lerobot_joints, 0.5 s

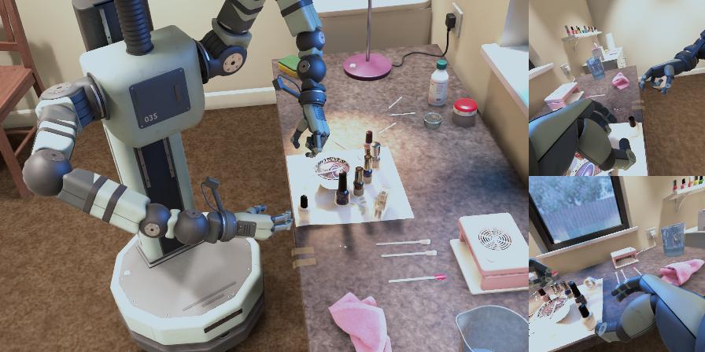R joints 101 27 55 86 -12 -22 -11, 531 66 102, -43 79 -43, 88 48 -1, 47, tips 12 9 105, 20 69 106, 5 69 105, -8 34 56. L joints 166 21 -22 135 -29 0 -11, 432 208 137, 1 -54 -84, -100 -2 0, 18, tips 14 -18 90, 14 -61 92, 5 -36 62, -8 -33 55. Torso joints 574. Camera 1313 -381 955, -67 37 -64, 53 84 -8
{"right_j1.pos": 100.6, "right_j2.pos": 26.7, "right_j3.pos": 55.2, "right_j4.pos": 86.2, "right_j5.pos": -12.1, "right_j6.pos": -21.7, "right_j7.pos": -11.1, "right_grip.pos": 59, "right_thumb_x.pos": 12.0, "right_thumb_y.pos": 9.2, "right_thumb_z.pos": 104.6, "right_index_x.pos": 19.8, "right_index_y.pos": 69.1, "right_index_z.pos": 105.7, "right_middle_x.pos": 5.0, "right_middle_y.pos": 69.1, "right_middle_z.pos": 105.1, "right_ring_x.pos": -8.4, "right_ring_y.pos": 33.9, "right_ring_z.pos": 55.5, "left_j1.pos": 165.9, "left_j2.pos": 20.6, "left_j3.pos": -22.0, "left_j4.pos": 134.6, "left_j5.pos": -29.1, "left_j6.pos": -0.4, "left_j7.pos": -10.9, "left_grip.pos": 22, "left_thumb_x.pos": 14.1, "left_thumb_y.pos": -18.3, "left_thumb_z.pos": 90.3, "left_index_x.pos": 13.8, "left_index_y.pos": -60.8, "left_index_z.pos": 91.8, "left_middle_x.pos": 5.5, "left_middle_y.pos": -36.3, "left_middle_z.pos": 62.0, "left_ring_x.pos": -8.5, "left_ring_y.pos": -33.5, "left_ring_z.pos": 55.4, "t1.pos": 573.6}

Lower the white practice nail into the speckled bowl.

{"done": true}
